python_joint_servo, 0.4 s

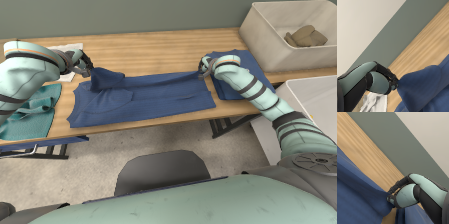R joints 34 52 -24 116 46 -83 73, 564 -253 859, 26 0 -97, 97 -1 26, 0, tips 13 38 102, 18 48 105, 1 45 104. L joints 47 62 -26 126 66 -99 86, 538 237 952, 24 0 -97, -97 1 -24, 0, tips 13 -42 102, 19 -49 106, 4 -41 102. Torso joints 194. Base. Head -9 54. Camera 158 -11 1290, 41 -9 -91, -15 -99 3
right.servo_j([0.602, 0.907, -0.419, 2.026, 0.802, -1.453, 1.266])
right.gripper.move(0.000)
right.move_thumb(0.013, 0.038, 0.102)
right.move_index(0.018, 0.048, 0.105)
right.move_middle(0.001, 0.045, 0.104)
left.servo_j([0.814, 1.089, -0.447, 2.202, 1.148, -1.722, 1.507])
left.gripper.move(0.000)
left.move_thumb(0.013, -0.042, 0.102)
left.move_index(0.019, -0.049, 0.106)
left.move_middle(0.004, -0.041, 0.102)
torso.move(0.194)
base.move(0.000, 0.000, 0.000)
head.move(-0.150, 0.951)

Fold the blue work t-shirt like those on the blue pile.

right.servo_j([0.545, 0.902, -0.416, 2.056, 0.694, -1.387, 1.270])
right.move_thumb(0.018, 0.070, 0.081)
right.move_index(0.016, 0.022, 0.091)
right.move_middle(0.004, 0.035, 0.099)
left.servo_j([0.698, 1.114, -0.442, 2.324, 1.062, -1.713, 1.571])
left.move_thumb(0.019, -0.072, 0.081)
left.move_index(0.016, -0.022, 0.091)
left.move_middle(0.004, -0.035, 0.099)
head.move(-0.151, 0.950)
